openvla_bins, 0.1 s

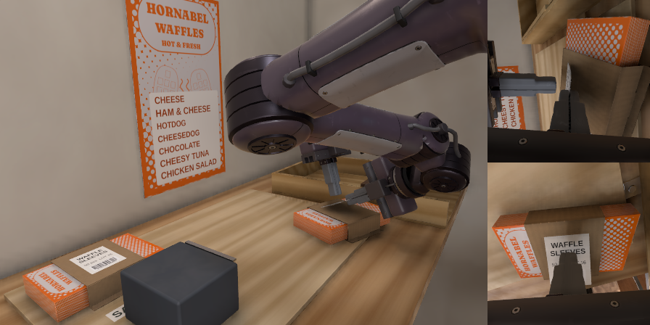R 208 63 756, 21 97 -7, 85 -15 50, 0. L 235 77 713, -45 33 83, 29 93 -22, 0. Base. Camera 324, -3 -97 -23

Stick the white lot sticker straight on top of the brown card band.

129 132 128 128 128 128 1 128 130 127 128 128 128 0 128 128 128
